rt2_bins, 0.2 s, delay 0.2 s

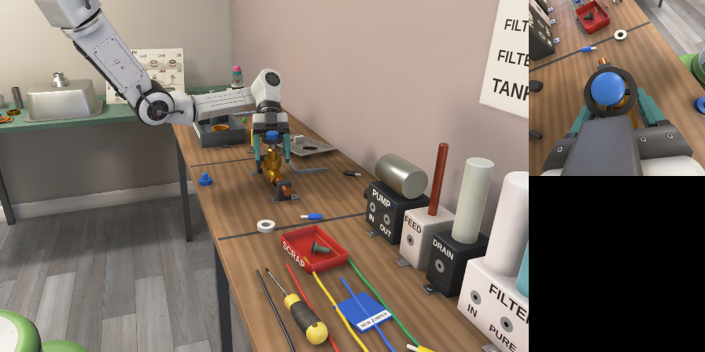R 782 0 80, -20 -68 -71, -96 29 0, 68. Camera 408 -967 497, 31 86 -41, 94 -35 -1

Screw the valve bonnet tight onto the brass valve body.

0 135 152 151 128 128 128 70
